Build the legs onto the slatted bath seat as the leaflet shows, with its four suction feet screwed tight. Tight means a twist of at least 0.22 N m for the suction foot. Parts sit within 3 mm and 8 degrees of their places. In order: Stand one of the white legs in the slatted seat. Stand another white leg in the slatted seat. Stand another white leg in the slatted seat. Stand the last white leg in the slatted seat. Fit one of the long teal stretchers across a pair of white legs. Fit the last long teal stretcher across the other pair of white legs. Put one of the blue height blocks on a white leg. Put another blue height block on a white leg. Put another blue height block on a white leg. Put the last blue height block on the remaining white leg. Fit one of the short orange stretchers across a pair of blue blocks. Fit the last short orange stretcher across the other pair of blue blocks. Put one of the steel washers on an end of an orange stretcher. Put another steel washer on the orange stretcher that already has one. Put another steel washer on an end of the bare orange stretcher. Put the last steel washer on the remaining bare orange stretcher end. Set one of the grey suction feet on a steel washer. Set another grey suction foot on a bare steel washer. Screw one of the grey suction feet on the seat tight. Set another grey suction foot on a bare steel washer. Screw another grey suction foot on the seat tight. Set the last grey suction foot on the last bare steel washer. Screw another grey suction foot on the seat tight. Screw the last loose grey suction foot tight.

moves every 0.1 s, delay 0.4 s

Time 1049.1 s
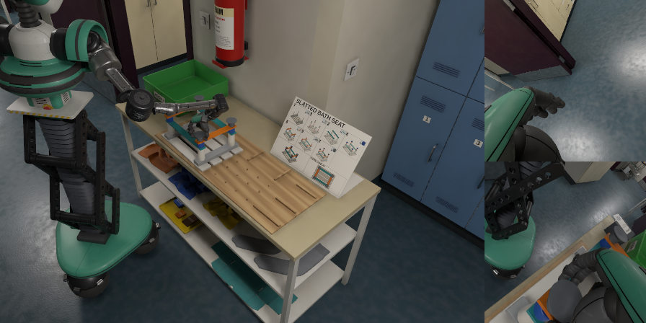C541 R456763599500600501412500547045t515517624i524577625m506577625r490540566l479539560e409696555 L225724700499600499486499401096t515512623i521394624m504394625r487393622l472396602e186630614

Rt502517496i499497499m500499498r500500497l500500497
Rt502518495i499494498m500495498r500500497
R499499501500501500500t502520495i499491498m500492498r500500497l501500497
R498499501500518500500r500500497
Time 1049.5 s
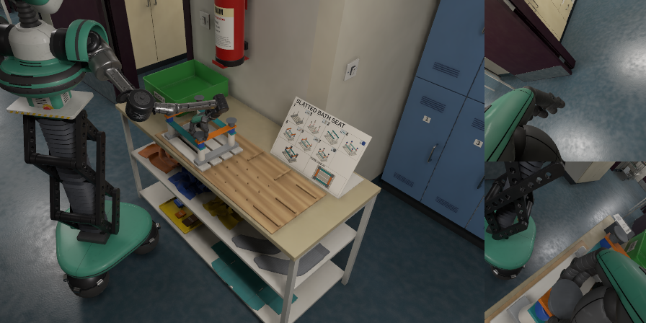C541 R457763599500600501412500547034t515520624i524571625m506569625r490540566l479539559e409696555 L225724700499600499486499401096t515512623i521394624m504394625r487393622l472396602e186630614

R498498501500540499500t501517496r500500497l501501498e472511482
R498498501500554499500r500500497l500500498
R499498501500558500500l500500498
R499499502500559500500r500501497l500500498
